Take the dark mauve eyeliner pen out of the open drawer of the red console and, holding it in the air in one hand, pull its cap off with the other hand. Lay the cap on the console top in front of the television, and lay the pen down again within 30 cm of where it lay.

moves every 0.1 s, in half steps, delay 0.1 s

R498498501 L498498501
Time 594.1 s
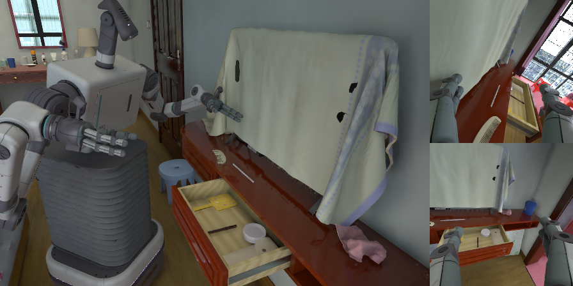C524 R453572409597521507511478403126t500425646i512574647m488574647e349638425 L519596542555517418427461443126t500575645i512426647m488426647e425627648

R496490501e492488497 L496490501e503492503
R494472502499500498500e476466494 L496472501499500498500e503472507
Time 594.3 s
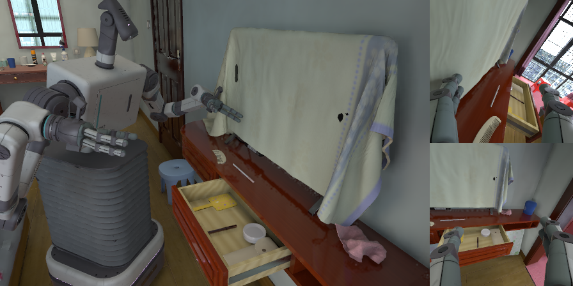C524 R453571409597522507511479403126t500425646i512574647m488574647e349637425 L519595542555517418427461443126t500575645i512426647m488426647e426627648

R493454503e465442494 L494452502e504450511
R493444503e465430493 L494444502499500498500e507438512
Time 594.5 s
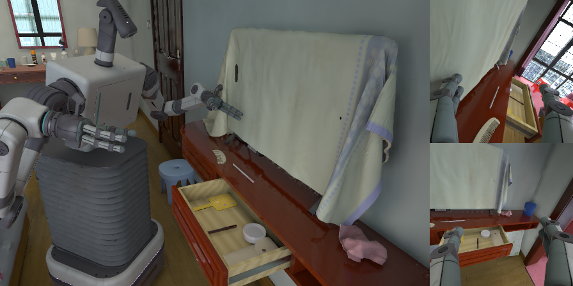C524 R453566409598521507511478403126t500425646i512574647m488574647e345631424 L519590542555516418427461444126t500575645i512426647m488426647e426622649

R496440501e469424487 L496440501e510434513
R500446500500500500500e472428490 L501446502e510436513
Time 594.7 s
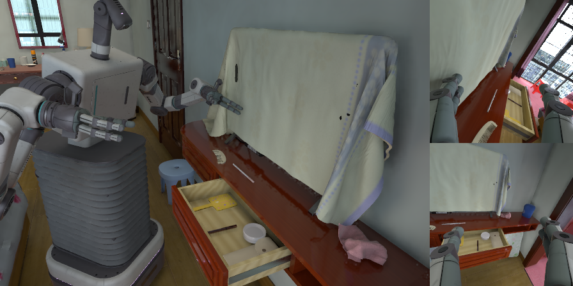C524 R452560410598520507511478403126t500425646i512574647m488574647e342623423 L519584543555516418427462444126t500575645i512426647m488426647e426615650

R502454499e473434496 L503454501e506438510
R502462499e472438500 L500464500e502440510
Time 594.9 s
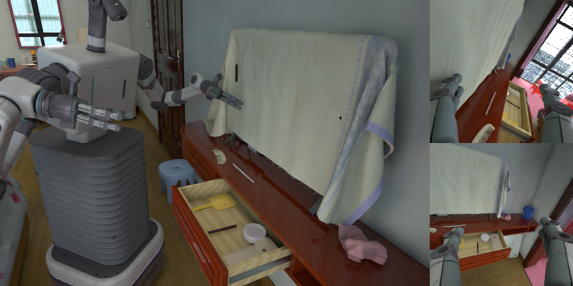C524 R453555410598520507511478403126t500425646i512574647m488574647e339616422 L519579543555516418427462444126t500575645i512426647m488426647e427608652

R502470499e471440503 L500470500501500502500e499442509
R502484499501500502500e472452505 L500482500e499452509
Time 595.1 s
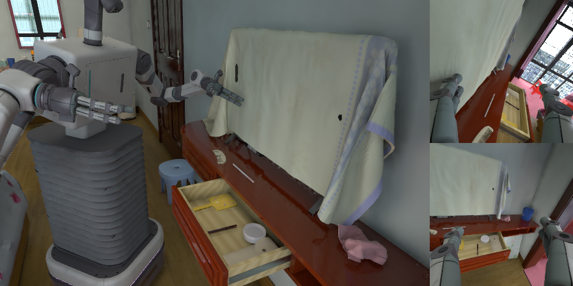C524 R453552409598520507511478403126t500425646i512574647m488574647e336610422 L519576542555516418427461444126t500575645i512426647m488426647e427602653

Re483474500 L500498500501500502500e500474506
R500500500
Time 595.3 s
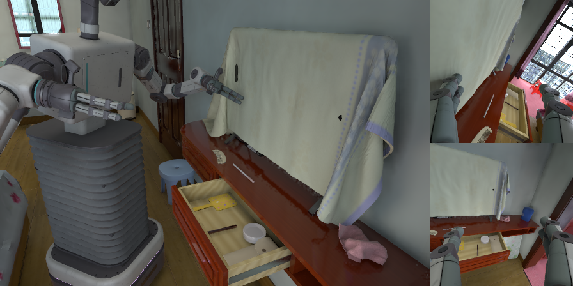C524 R453551409597521507511478403126t500425646i512574647m488574647e334606423 L519575542555517418427461444126t500575645i512426647m488426647e426599653

hold
hold
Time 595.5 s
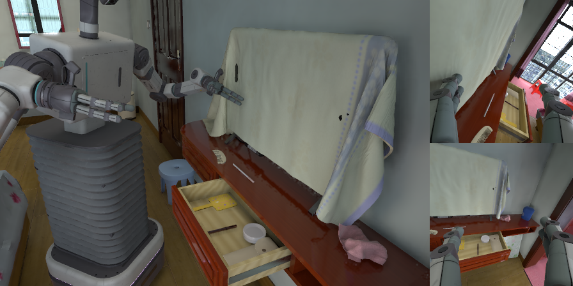C524 R453552409597521507511479403126t500425646i512574647m488574647e334607423 L519576542555517418427461444126t500575645i512426647m488426647e426599653

hold
hold
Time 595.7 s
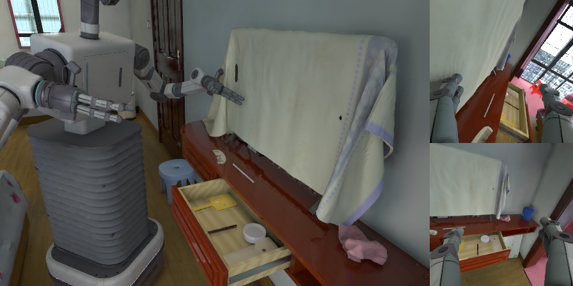C524 R453552409597521507511478403126t500425646i512574647m488574647e334607423 L520576542555517418427461444126t500575645i512426647m488426647e426599653

hold
hold
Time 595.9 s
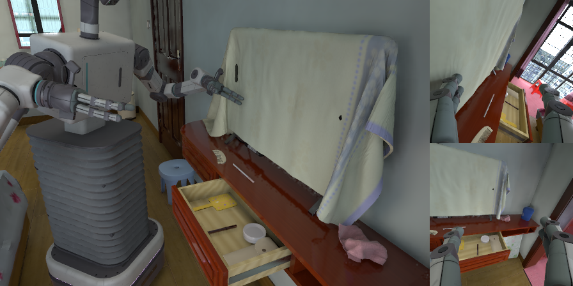C524 R453552409597521507511478403126t500425646i512574647m488574647e334607423 L519576542555517418427461444126t500575645i512426647m488426647e426599653

hold
hold
L499496503
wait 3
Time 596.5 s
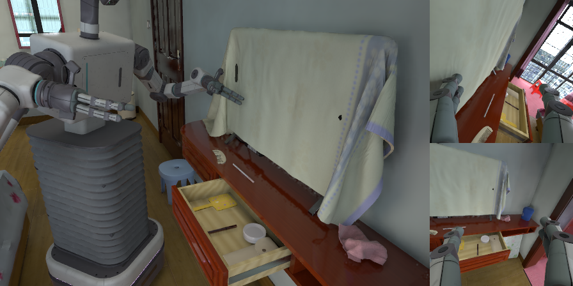C524 R453552409597521507511478403126t500425646i512574647m488574647e334607423 L520576542555517418427461444126t500575645i512426647m488426647e426599653

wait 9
R509512505500500506500t500504500i500496500m500496500
R520530512498500512500t500510500i500490500m500490500
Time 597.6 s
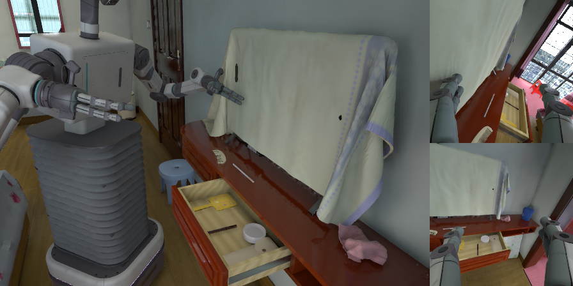C524 R454553410597523507512479403126t500426646i512573647m488573647e334606422 L519576542555517418427461444126t500575645i512426647m488426647e426599654

R532552520499498518500t500512500i500489500m500489500
R542568524499498524500t500510499i500489499m500489499
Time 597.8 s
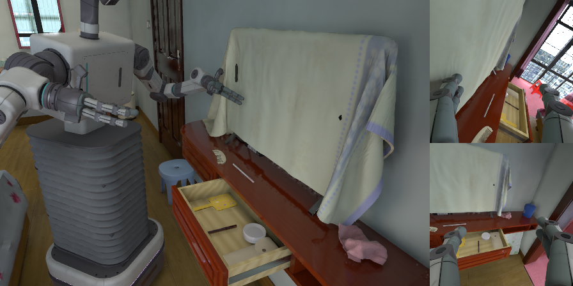C524 R457558411596529507514479403113t500434646i512564647m488564647e333604420 L520576542555517418427461444126t500575645i512426647m488426647e426599654

R550580528499498530500t500508499i500489499m500489499
R552584529498498533500t500506500i500489500m500489500
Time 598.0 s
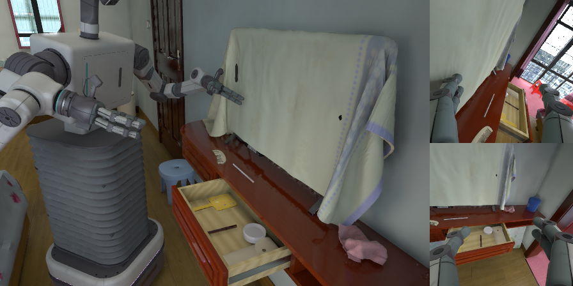C524 R463567414592539508517480403101t500440645i512558647m488558647e334600415 L520576542555517418427461444126t500575645i512426647m488426647e426599654

R555586530498496533500t500505500i500488500m500488500e536454440
R555586530497496531500t500506500i500487497m500487497e551458443
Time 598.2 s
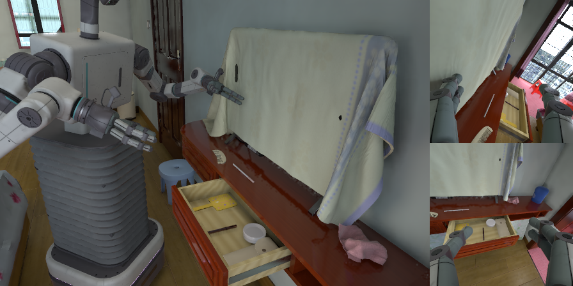C524 R467575417588547508519481404094t500442645i512553647m488553647e335598412 L520576542555517418427461444126t500575645i512426647m488426647e426599654

R554584528497498531500t500507500i500488494m500488494e561462448
R554588528496498534500t500508500i500487487m500487487e575474457
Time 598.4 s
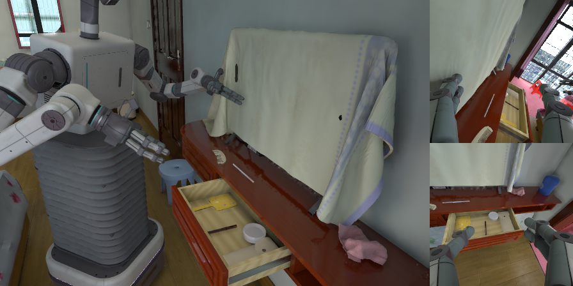C524 R475587420580559509523483404078t500447645i512542644m488542644e344592404 L520576542555517418427461443126t500575645i512426647m488426647e426599654

R555584530498496533500t500509499i500488487m500488487e587496476
R553586530497496531500t500509495i500489490m500489490e594516497
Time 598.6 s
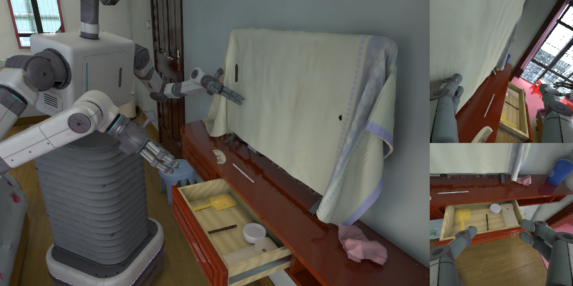C524 R481596423572569509526485405064t500452645i512533635m488533635e353591401 L520576542555517418427461443126t500575645i512426647m488426647e426599654

R554588532497496531500t500510492i500490496m500490496e601528509
R554586532497498531500t500510488i500491499m500491499e601532520
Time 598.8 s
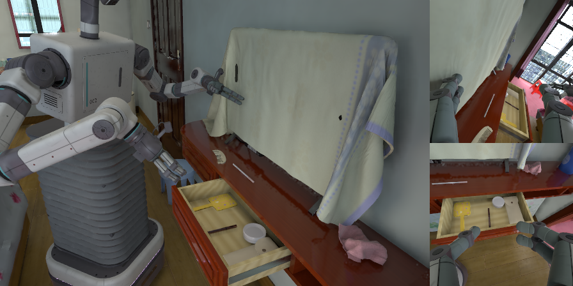C524 R486606426563577509529487405052t500458641i512528631m488528631e363593402 L520576542555517418427461443126t500575645i512426647m488426647e426599654

R555586530498498533500t500512488i500495500m500495500e602528528
R555586530498496533500t500510492i500495500m500495500e602524535
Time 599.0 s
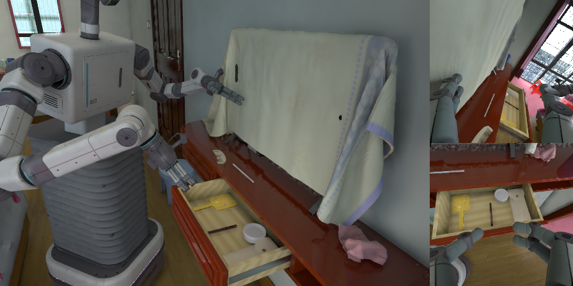C524 R492616429554584509531490405040t500466633i512523631m488523631e373596404 L520576542555517418427461443126t500575645i512426647m488426647e426599654

R555588530498496533500t500507496
R553588530497498531500t500506499
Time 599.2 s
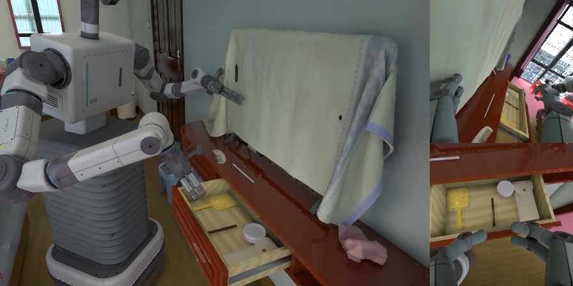C524 R496623432545589509533493406034t500471630i512522631m488522631e379597406 L520576543555517418427461443126t500575645i512426647m488426647e426599654

R550582528499498529500t500505500
R545578525498498527500t500503500
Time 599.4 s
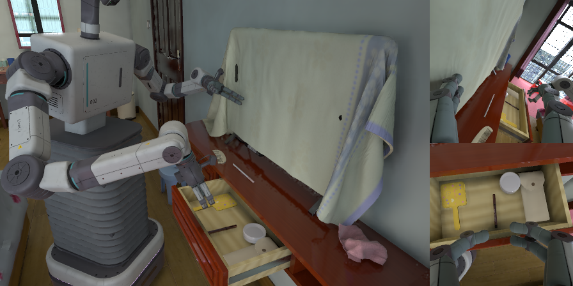C524 R503635435532594509535497406028t500475629i512520631m488520631e394599412 L520576543555517418427461444126t500575645i512426647m488426647e426599654

R533558517497498520500t500504499i500498499m500498499
R522538513499498513500t500502500i500500499m500500499
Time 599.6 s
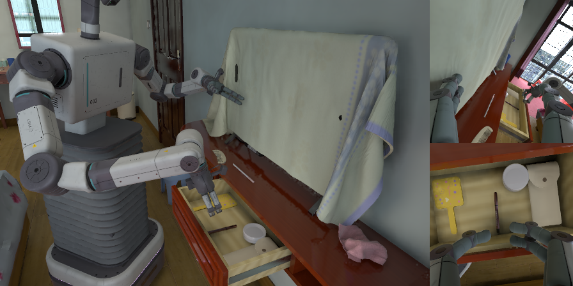C524 R507643438524597508536499407026t500476629i512520631m488520631e401598416 L520576543555517418427461444126t500575645i512426647m488426647e426599654

R509516505500500506500i500499499m500499499
Rt500502500i500501500m500501500
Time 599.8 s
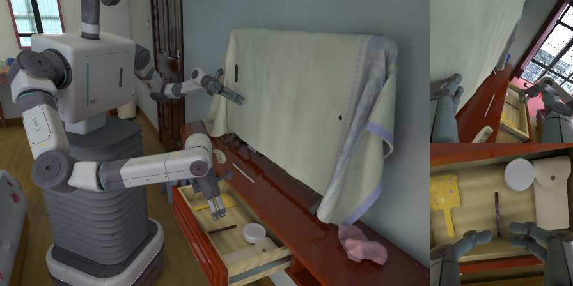C524 R509645438521597509536500407025t500477629i512519630m488519630e403598418 L520576543555517418427461444126t500575645i512426647m488426647e426599654

hold
Rt500501500
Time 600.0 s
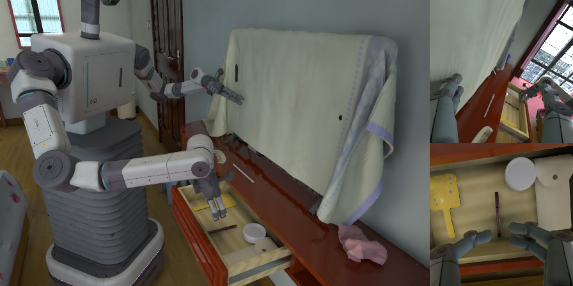C524 R509645438521597508536500407024t500479629i512520630m488520630e404598418 L520576543555517418427461444126t500575645i512426647m488426647e426599654

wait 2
R499496498
R497494499e503504507
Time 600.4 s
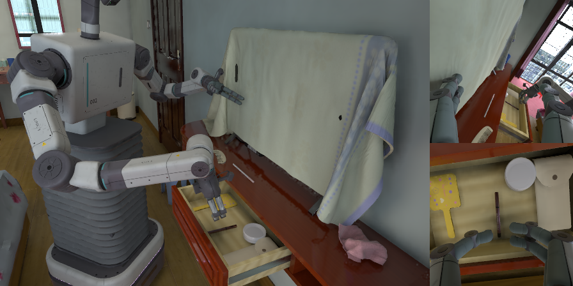C524 R509645438521597508536500407024t500479629i512520630m488520630e403598418 L520576543555517418427461444126t500575645i512426647m488426647e426599654

R497494499
hold
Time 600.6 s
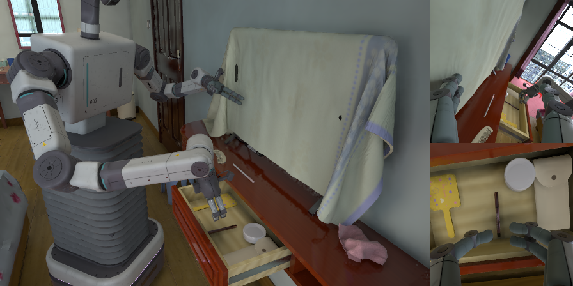C524 R509645438521597508536500407024t500479629i512520630m488520630e403599418 L520576543555517418427461444126t500575645i512426647m488426647e426599654

hold
R496514501496500506500
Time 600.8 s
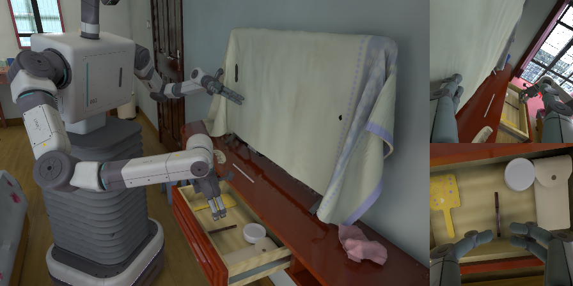C524 R509645438521597508536500407024t500479629i512520630m488520630e403599418 L520576543555517418427461444126t500575645i512426647m488426647e426599654

R495532504494500513500
R497548508494498517500
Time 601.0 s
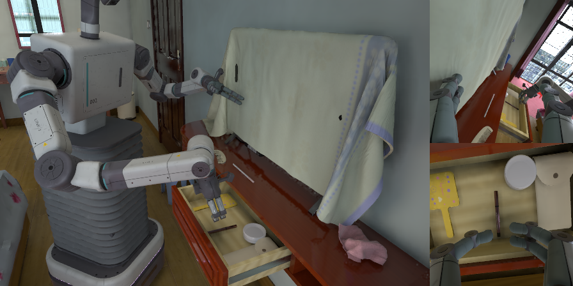C524 R508647438518598507536500407024t500479629i512520630m488520630e404599419 L520576543555517418427461444126t500575645i512426647m488426647e426599654

R496556506492498518500
R495564509492500518500
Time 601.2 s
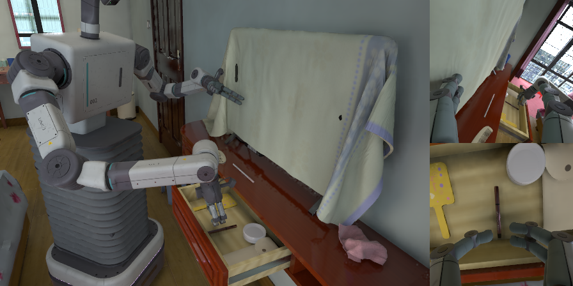C524 R508653439512599505537500407024t500479629i512520630m488520630e407598421 L520576543555517418427461444126t500575645i512426647m488426647e426599654

R496562506491500516500
R495552504494500511500
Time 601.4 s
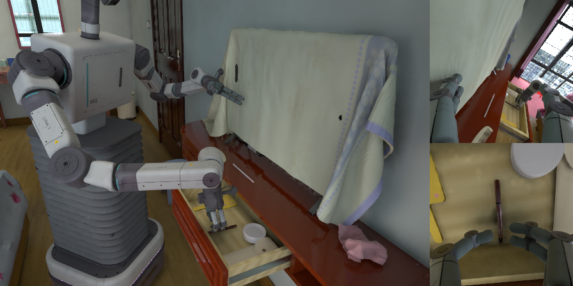C524 R507662440503600501536500407024t500479629i512520630m488520630e412598425 L520576543555517418427461444126t500575645i512426647m488426647e426599654

R496542501498498505500
R497530499499500503500
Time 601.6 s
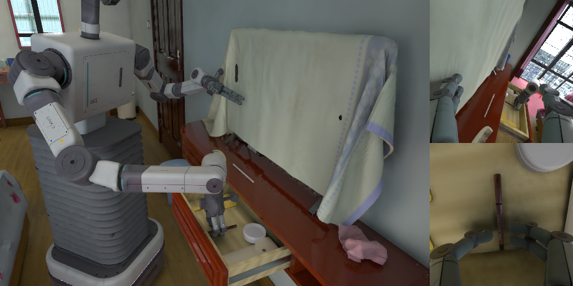C524 R507666440501600500537500407024t500479629i512520630m488520630e413598427 L520576543555517418427461444126t500575645i512426647m488426647e426599654

R498518501e508506514
R497510499500500500500t500502501i500498501m500498501e504506511
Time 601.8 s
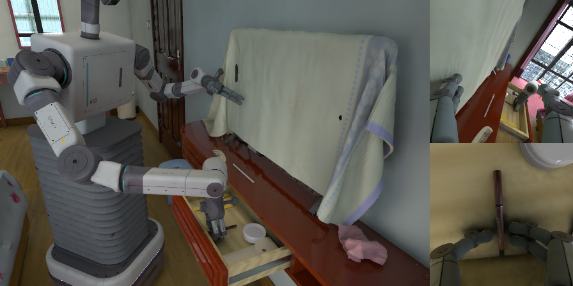C524 R507668440500600499537499407023t500479628i512520630m488520630e414598428 L519575543555517418427461444126t500575645i512426647m488426647e426599654

Rt500504501i500496501m500496501
hold
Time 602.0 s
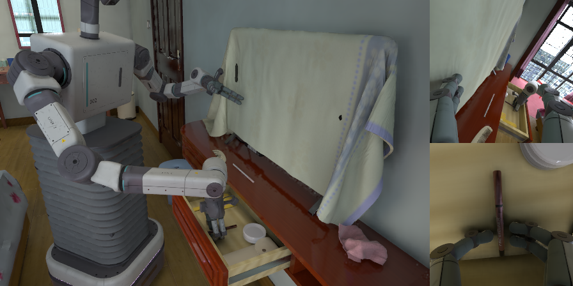C524 R507668440500600500537500407021t500481629i512518630m488518630e414599428 L519576543555517418427461444126t500575645i512426647m488426647e426599654

Rt500503501i500496501m500496501
Rt500502501i500496501m500496501
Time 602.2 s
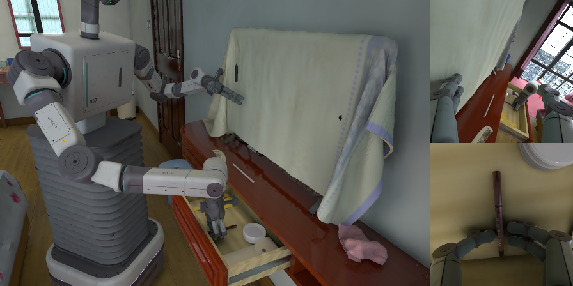C524 R508668440500600500537500407016t500483628i512516630m488516630e414599428 L520576543555517418427461444126t500575645i512426647m488426647e426599654

Rt500502501i500496501m500496501
Rt500503501i500496501m500496501
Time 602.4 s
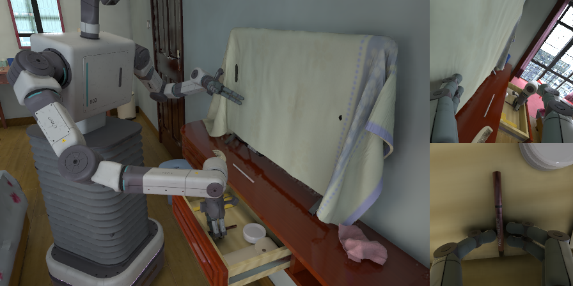C524 R508668440500600500537500407013t500484628i512514630m488514630e414599428 L520576543555517418427461444126t500575645i512426647m488426647e426599654

Rt500503501i500496501m500496501
R494510500t500503501i500496501m500496501
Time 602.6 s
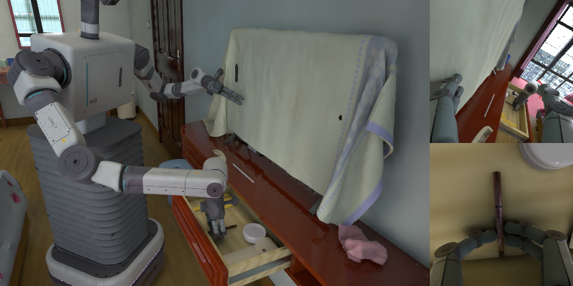C524 R508668440500600500537500407009t500485629i512512630m488512630e414599428 L520576543555517418427461444126t500575645i512426647m488426647e426599654

Rt500503501i500496501m500496501
Rt500498501i500496501m500496501
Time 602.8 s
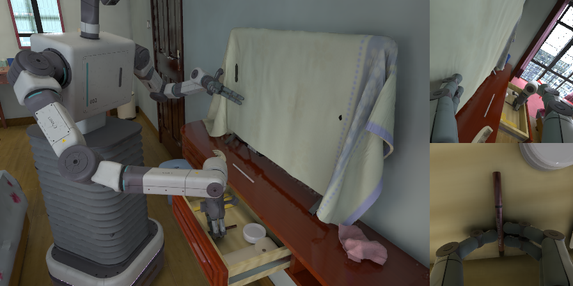C524 R508668440501600500537499407006t500487629i512510630m488510630e414599428 L520576543555517418427461444126t500575645i512426647m488426647e426599654

Rt500500499i500499500m500499500
Rt500504497i500498498m500497498
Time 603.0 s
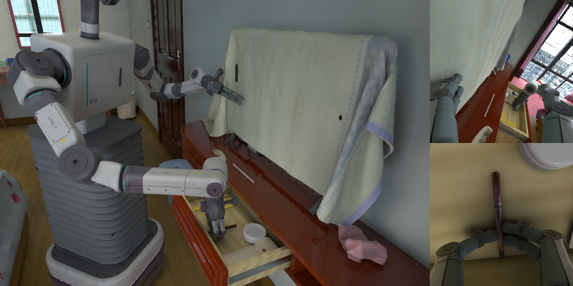C524 R508668440501600500537499407006t500486629i512509630m488509630e414599428 L520576543555517418427461444126t500575645i512426647m488426647e426599654

Rt500508496i500496497m500496497
Rt500508496i500495498m500495498
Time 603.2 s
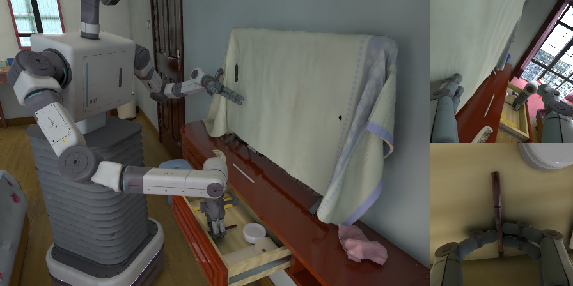C524 R508668440500600500537499407005t500487627i512509629m488509629e414599428 L520576543555517418427461444126t500575645i512426647m488426647e426599654

hold
Ri500494499
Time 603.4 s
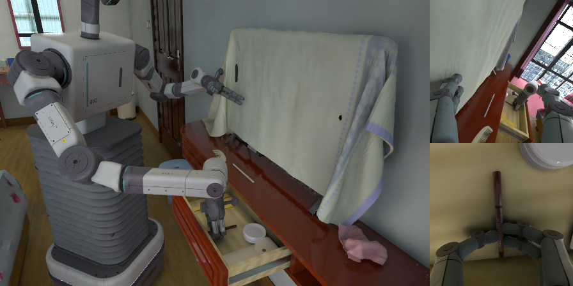C524 R508668440501600499537499407004t500488627i512509629m488509628e414599428 L520576543555517418427461444126t500575645i512426647m488426647e426599654

Rt500507497m500494498
Ri500494498
R494506500 L497498497t500497500i500503500m500503500
R494496500 L496500489501500502500t500492500i500509500m500509500
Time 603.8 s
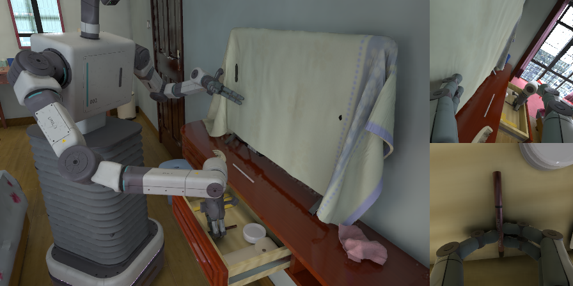C524 R508668440501600499537499407003t500488627i512509629m488509629e414599428 L520576543555517418427461444126t500574646i512427647m488427647e426599654

R494484500 L494504479501500504500t500488500i500512500m500512500
R497460499 L490508465502500506500t500489500i500511500m500511500
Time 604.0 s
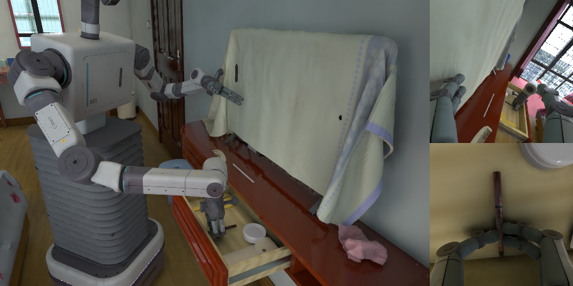C524 R507667440500600500537500407003t500488628i512509629m488509629e414599427 L519577541554518418428460443116t500567646i512435647m488435647e428599653

R497436499 L487510456502500506500t500492500i500511500m500511500
R497414499t500508497i500493497m500493497 L484516444504500509500t500494500i500511500m500511500
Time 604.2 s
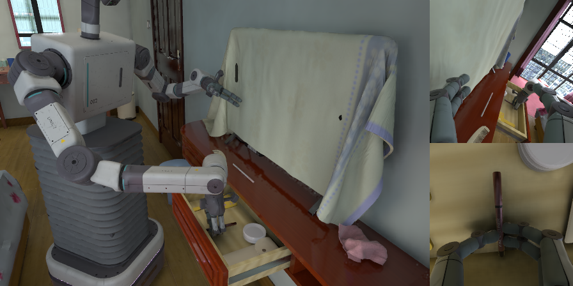C524 R507661440500600500537499407003t500488628i512509630m488509629e413597426 L518578536554520418429459443103t500561646i512441647m488441647e431599652

R498402501 L484520433504500511500t500495500i500511500m500511500
R499392503504500499500 L484522429505502513500t500494500i500511500m500511500
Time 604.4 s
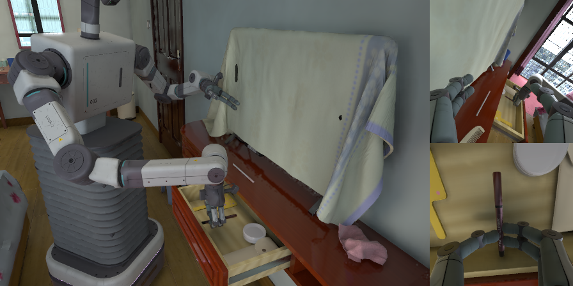C524 R507651440500600499537499407003t500489628i512509630m488509630e414595423 L517580529553523419431457442093t500558646i512448647m488448647e435601649

R496392506510502498500e507468474 L486522428505502513500t500493500i500511496m500511496
R491408514519506494500 L486522428506502515500t500492499i500511491m500511491
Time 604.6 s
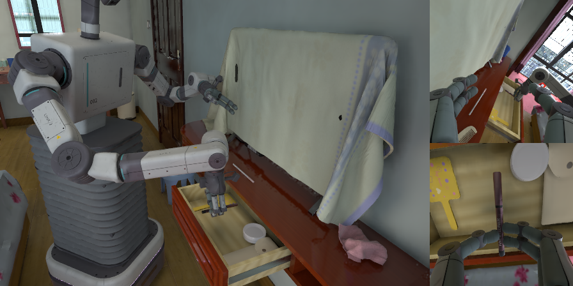C524 R507640441501600503536502407003t500489629i512509630m488509630e414592420 L516583522551527419432455442082t500554646i512455646m488455646e440605643

R487426522529508491500 L486522428504502516500t500491500i500512486m500512486e537538425
R487446527533508487500 L486522428504500516500t500491497i500511488m500511488
